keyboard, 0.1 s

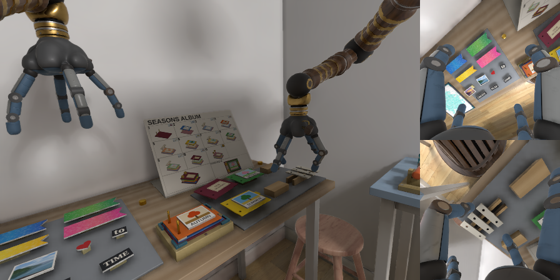R 309 250 698, -1 100 0, -60 0 80, 99, tips 0 -59 179, 146 0 158, 0 59 179, -143 0 160. L -338 14 486, 0 100 6, 71 -4 70, 195, tips 0 110 179, 110 0 179, 0 -110 179, -110 0 179. Base. Camera 1125, -2 19 98, 100 8 0

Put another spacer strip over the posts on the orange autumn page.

R> f4 x4 thumb 0 1 0 index -1 0 1 middle 0 -1 0 ring 1 0 1
